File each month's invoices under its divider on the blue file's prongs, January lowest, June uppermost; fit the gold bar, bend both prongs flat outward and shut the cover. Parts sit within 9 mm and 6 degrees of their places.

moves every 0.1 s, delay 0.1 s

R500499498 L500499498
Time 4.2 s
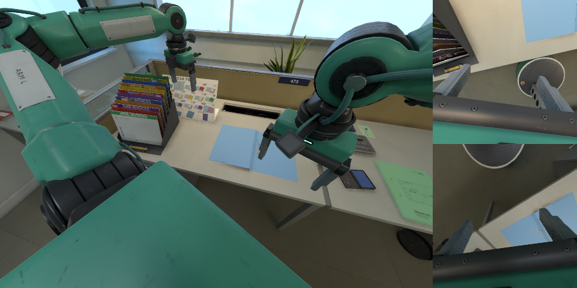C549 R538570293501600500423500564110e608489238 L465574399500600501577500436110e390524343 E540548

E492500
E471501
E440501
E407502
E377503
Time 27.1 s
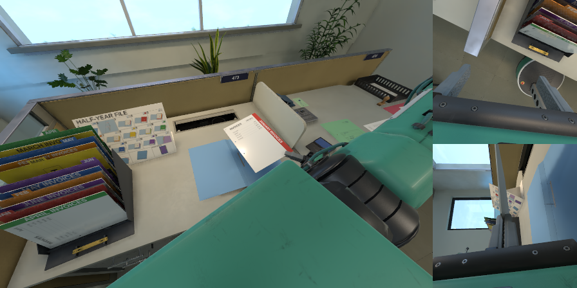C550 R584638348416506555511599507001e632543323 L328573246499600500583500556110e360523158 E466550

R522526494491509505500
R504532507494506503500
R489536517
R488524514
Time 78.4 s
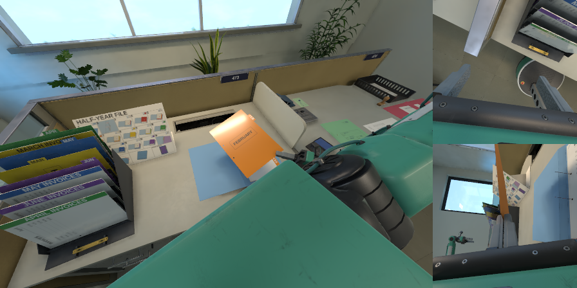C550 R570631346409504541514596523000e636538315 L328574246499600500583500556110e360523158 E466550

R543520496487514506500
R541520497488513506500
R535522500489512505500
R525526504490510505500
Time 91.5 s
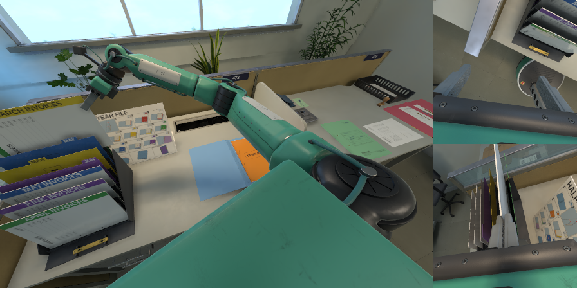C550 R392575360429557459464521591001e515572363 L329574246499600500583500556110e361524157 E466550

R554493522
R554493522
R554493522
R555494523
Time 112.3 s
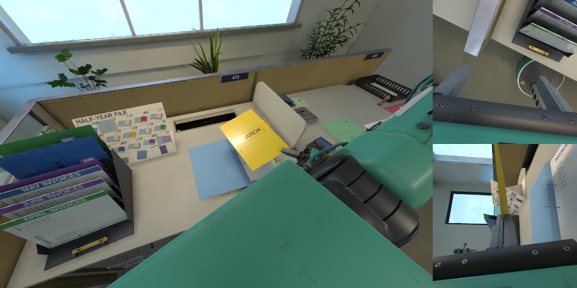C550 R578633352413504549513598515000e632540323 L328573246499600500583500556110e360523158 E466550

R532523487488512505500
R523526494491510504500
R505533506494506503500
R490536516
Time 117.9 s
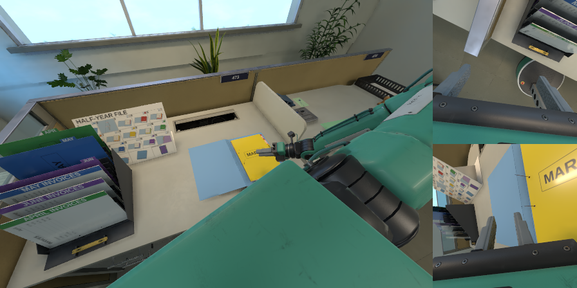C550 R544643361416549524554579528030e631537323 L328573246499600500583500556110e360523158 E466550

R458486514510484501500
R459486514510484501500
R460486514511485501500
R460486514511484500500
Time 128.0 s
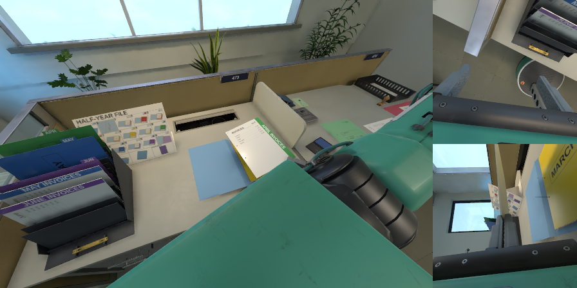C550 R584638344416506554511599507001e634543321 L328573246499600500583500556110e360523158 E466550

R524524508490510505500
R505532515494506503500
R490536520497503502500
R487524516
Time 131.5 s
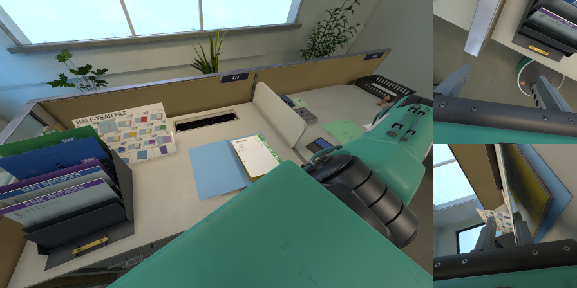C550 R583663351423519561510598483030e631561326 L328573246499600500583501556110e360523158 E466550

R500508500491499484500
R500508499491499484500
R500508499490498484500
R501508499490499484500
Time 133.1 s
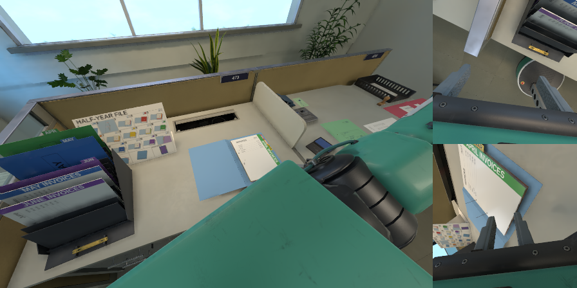C550 R591659344440564548550577460030e634532316 L328573246499600500583501556110e360523158 E466550

R490494504502496500500
R471487515506490500500
R457482524509485500500
R453480527511484500500
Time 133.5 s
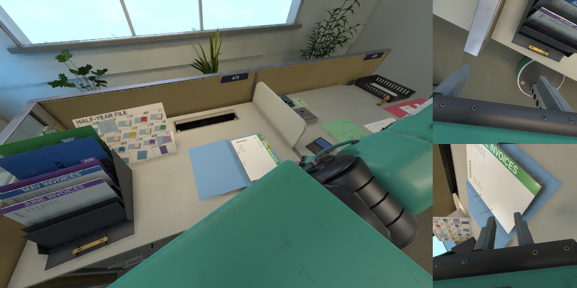C550 R581654349434561545554579472030e634531315 L328573246499600500583500556110e360523158 E466550

R453479526511483500500
R452479525511483501500
R453480525511484501500
R453480525511484501500
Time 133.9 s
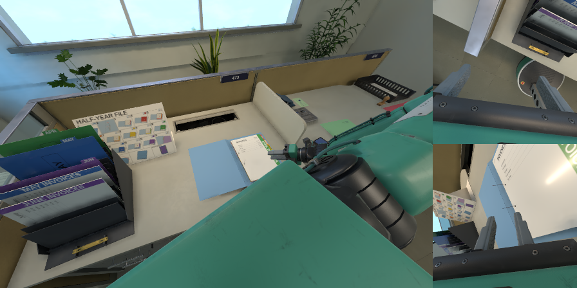C550 R559645362423553536557582502030e634533316 L328573246499600500583500556110e360523158 E466550

R453480525511484500500
R454480525511484500500
R454480525511484501500
R454480525510484501500
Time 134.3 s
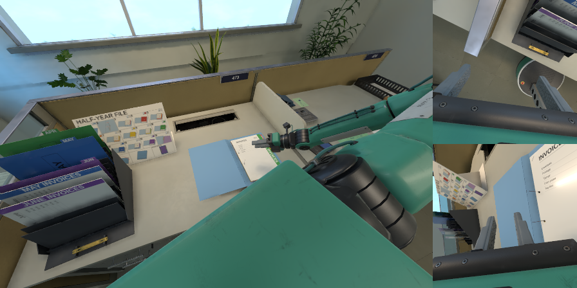C550 R541638371417549526555580525030e633539321 L328573246499600500583500556110e360523158 E466550

R454480525510484500500
R454480525511484500500
R456481523511484501500
R460482520510486501500
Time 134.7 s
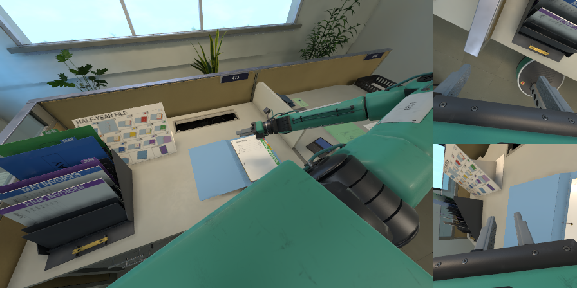C550 R522630381412545513545574549030e630551328 L328573246499600500583500556110e360523158 E466550

R465483519509487501500
R462482521509486500500
R458482523510485500500
R454482523511485500500
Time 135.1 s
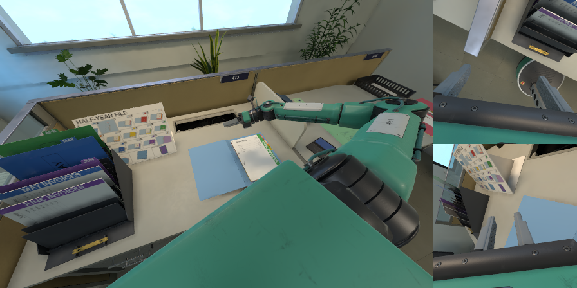C550 R505623391410544500533567567030e624575333 L328573246499600500583500556110e360523158 E466550

R454482522511484500500
R454482518510485500500
R454482514510486500500
R455482508510486500500
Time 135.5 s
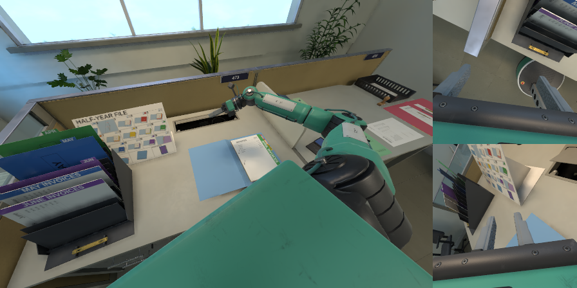C550 R486616399412545487517556581030e605591345 L328573246499600500583501556110e360523158 E466550

R455482505509487500479
R455484501508488500500
R455485498508489500500
R455485493507489500500
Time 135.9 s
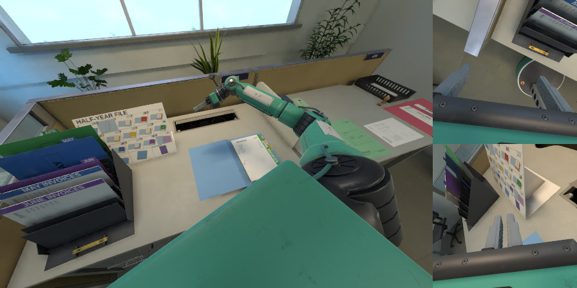C550 R465609400416548476499544590008e586595354 L328573245499600500583500556110e361523157 E466550

R455485489507490500500
R455486484507491500500
R455486481506491500500
R455486476505492501500
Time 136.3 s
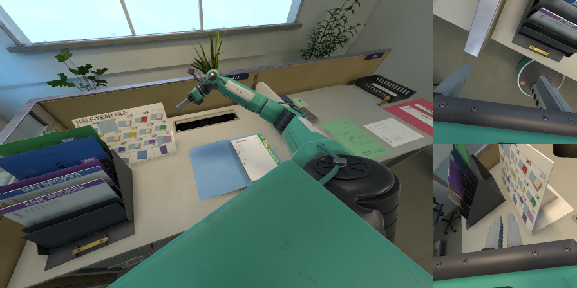C550 R448604394419550469488537592008e568595360 L328573245499600500583500556110e361524157 E466550

R455487473505493501500
R455488470505493500500
R455487469505493500500
R455487469504494500500
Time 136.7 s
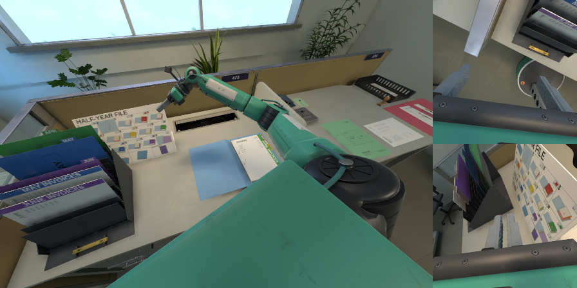C550 R426598381423553464477529593008e552594363 L328573245499600500583500556110e361524157 E466550

R455488469504494500500
R455487469504494501500
R456488468505493501500
R457489469505494500500
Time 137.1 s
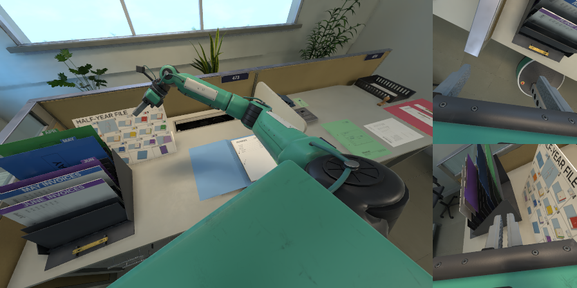C550 R409594370426555460469525592008e535590363 L328573245499600500583500556110e361524157 E466550

R457493470504494500500
R460507474503496500500
R466522479
R480520488
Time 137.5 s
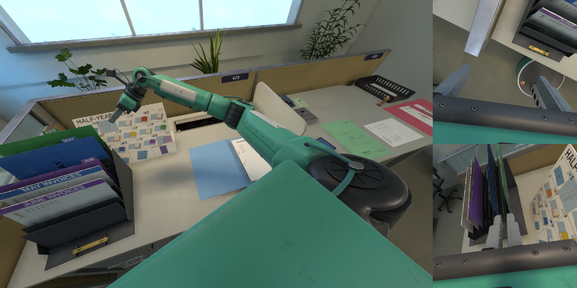C550 R392597359429557458463521591008e519589360 L328574245499600500583500556110e361524158 E466550

R494509496500500501500
hold
R503498500
hold
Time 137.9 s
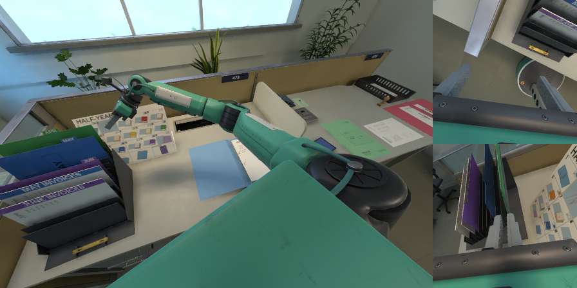C550 R390599358429556458463521591008e517590358 L328573245499600500583500556110e361523157 E466550

hold
R491502495
R482506492
R478507489
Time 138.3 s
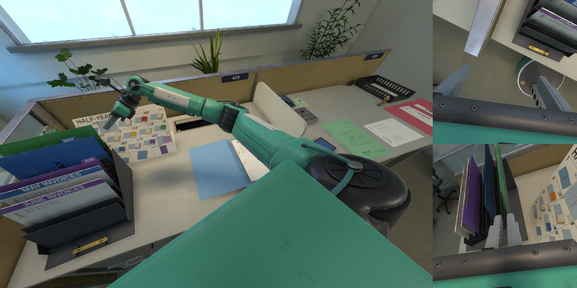C550 R385601356429556458463521591008e513590357 L328573245499600500583500556110e361524157 E466550

R481506490
R482505490
R484505491
R491503493
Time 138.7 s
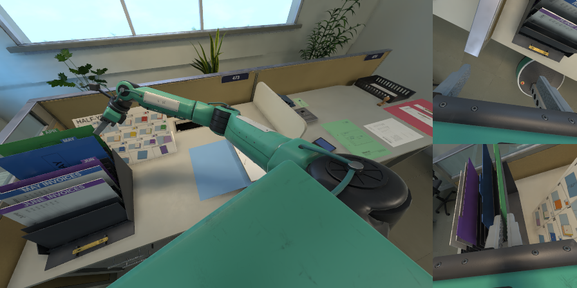C550 R377604352429556458463521591008e506590354 L328573245499600500583500556110e361523157 E466550

R498500497
hold
R502498501500500500492
R502499500
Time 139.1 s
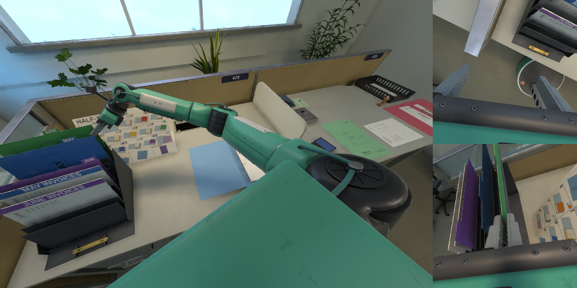C550 R376604352429557458463521591000e505590353 L328573246499600500583500556110e361523157 E466550

hold
hold
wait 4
R503499500
hold
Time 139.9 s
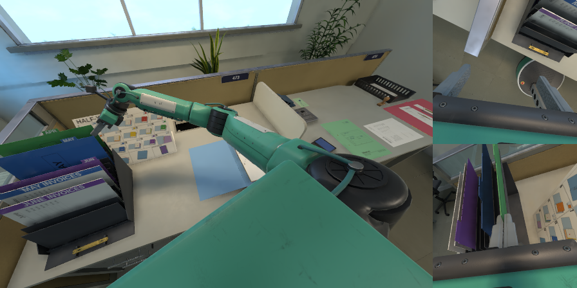C550 R376604352429557458463521591000e505590353 L328573246499600500583500556110e361523158 E466550

hold
hold
R500477504
R498454508
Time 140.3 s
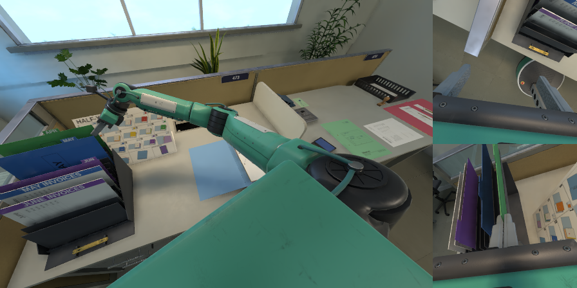C550 R376601353429557458463521591000e505589354 L328573245499600500583500556110e361523157 E466550

R496440510500500501500
R497443510
R497443511
R500447512499501501500
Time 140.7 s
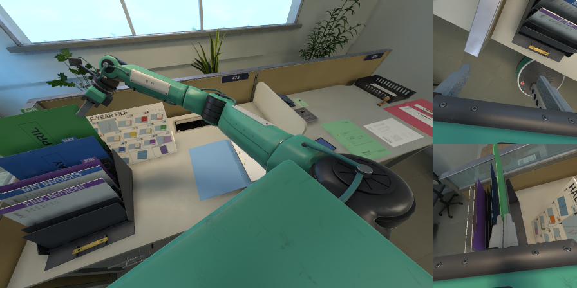C550 R374578357429556458463521591000e500574355 L328573245499600500583500556110e361524157 E466550

R510460516497503502500
R522476521495506503500
R535492528492509504500
R543501531490510505500
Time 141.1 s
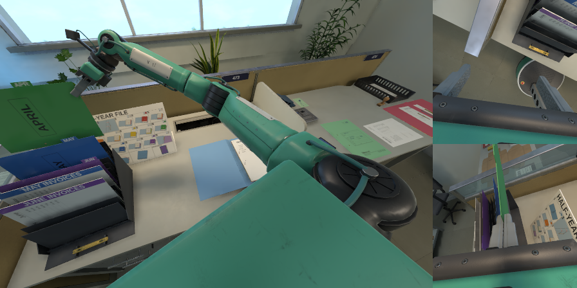C550 R382566366424551460470526592000e507572360 L329573246499600500583500556110e361523158 E466550

R547506533489511505500
R547507532489512505500
R546507531489512505500
R546506531489511505500
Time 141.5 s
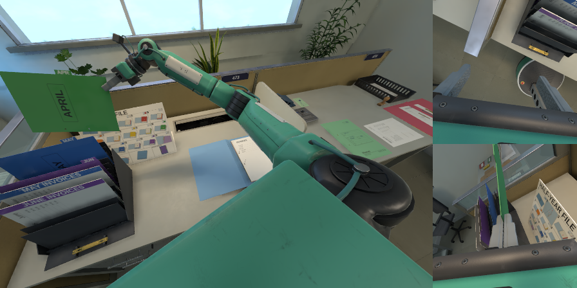C550 R401569379414539467483539591000e528583364 L328573245499600500583500556110e361524157 E466550

R546507533489511505500
R547507533489511505500
R547507533489511505500
R547507532489511505500
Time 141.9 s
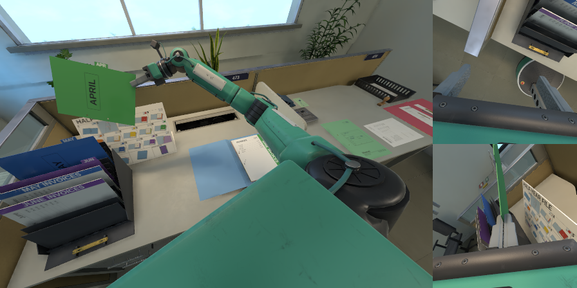C550 R420573393407529476494552585000e547591364 L328573245499600500583500556110e361524157 E466550

R547508529490511505500
R547508526490511505500
R547509522490511505500
R547510518490510504500
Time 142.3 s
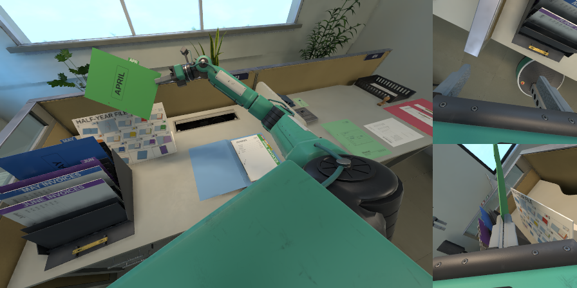C550 R439576404403519488503564577000e565596360 L328573245499600500583500556110e361524157 E466550

R548510514490510504500
R549510510491510504500
R549512505492509504500
R548513501492509504500e541509477
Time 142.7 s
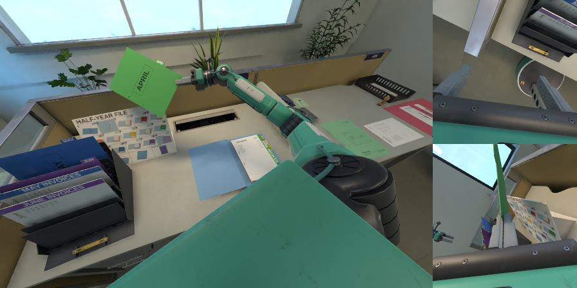C550 R461582409401513502511575565000e584600353 L328573245499600500583500556110e361524157 E466550

R548513497491509504500
R549513493492509504500
R549514489492508504500
R548515485493508504500
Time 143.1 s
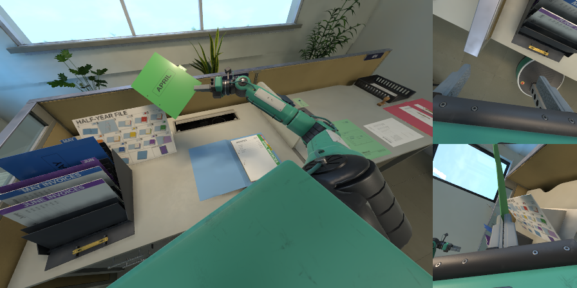C550 R479588407401509512514582555000e603600341 L328574245499600500583500556110e360524157 E466550

R546515483493507504500
R543514481494506503500e539491467
R541514481494506503500
R540514481494506503500e528502462
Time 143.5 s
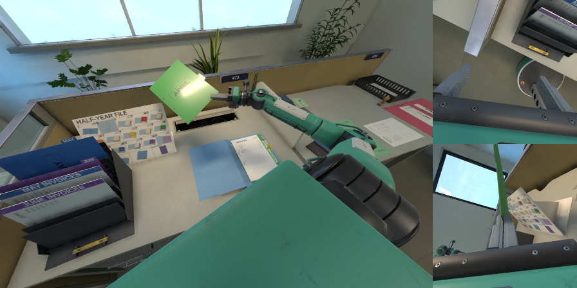C550 R496594400402506521515588546000e621596327 L328573246499600500583500556110e360523158 E466550

R541514481494506503500e521516455
R545515480494507503500e518522448
R549516478494508503500e518521442
R551517476493508504500
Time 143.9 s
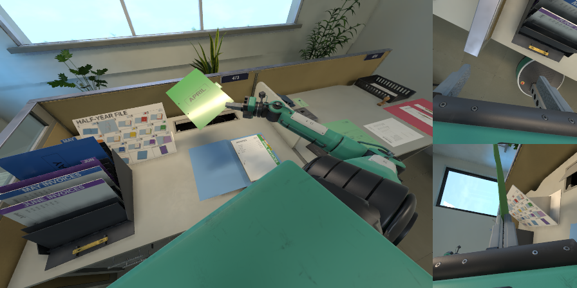C550 R514600391405504531516592536000e630603305 L328573246499600500583500556110e360523158 E466550

R550517476493508504500
R550518477493507504500
R550518477493507503500
R550518477493508504500
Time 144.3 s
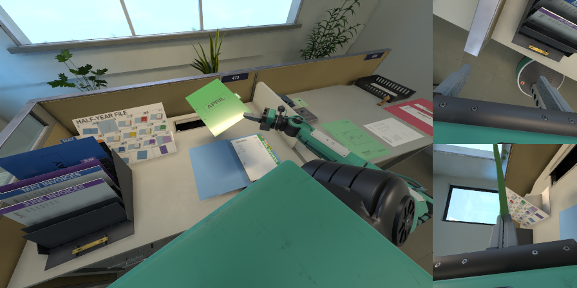C550 R535607382409504540515596524000e634607280 L328573246499600500583500556110e360523158 E466550

R551517476493508504500
R551518476493508504500
R551518476493508503500
R550519477493508504500
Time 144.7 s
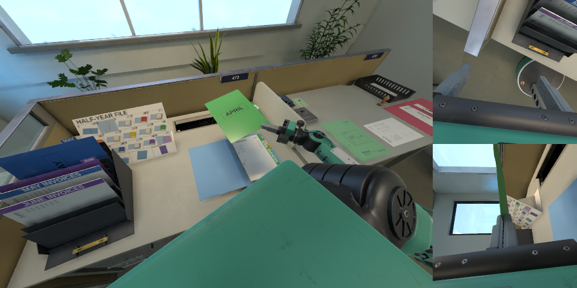C550 R555615373414504550512598513000e633608256 L328573246499600500583500556110e360523159 E466550

R550519477493508504500
R549519476493507504500e482507456
R547522476494507503500e474517460
R539528478495506503500e472521468
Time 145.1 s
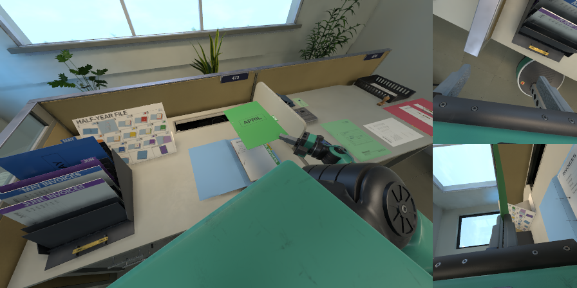C550 R575623363419506559509600501000e626610238 L328573246499600500583500556110e360523159 E466550

R531534480496505502500e477516477
R521542482497503502500
R514548483
R508552484
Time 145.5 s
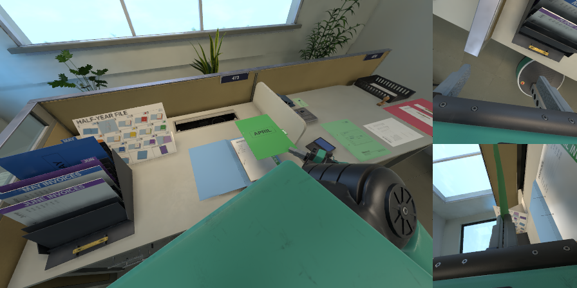C550 R585640356422507562506600497000e617617231 L328573246499600500583500556110e360523159 E466550

R505549486
R502531491
hold
hold
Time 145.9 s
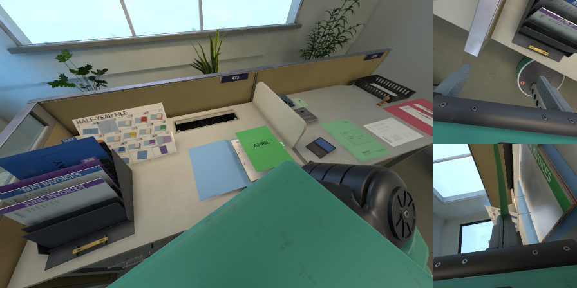C550 R586653352422507562506600497000e613622230 L328573246499600500583500556110e360523159 E466550

R501499500
hold
R499500500
R492504501500498500500
R487509501501497499500
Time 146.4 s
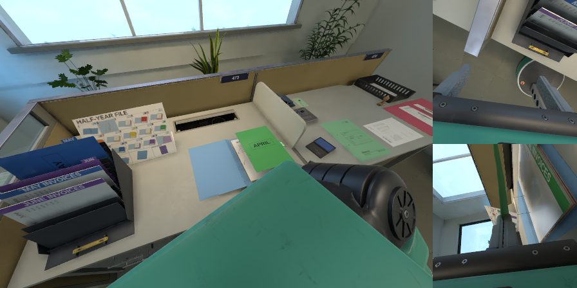C550 R585654353422507562506600496000e613622231 L328573246499600500583500556110e360523159 E466550

R491511501
R497511500500499500500
R500511499
R501511499
